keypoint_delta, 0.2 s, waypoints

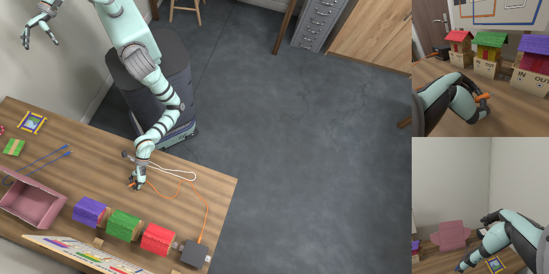R -614 768 695, 17 63 -76, -88 -26 -41, 81, tips 13 -10 103, 18 89 104, 3 90 105. L -330 1168 249, -63 69 -36, -52 -3 85, 1, tips 15 -29 90, 15 -48 92, 5 -38 53. Base. Camera 1210, 0 92 38, 100 0 0

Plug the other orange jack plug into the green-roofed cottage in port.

R500500500500500500500500500 L508499490520502471520502482t504479487i505520484m500500500 B500500500
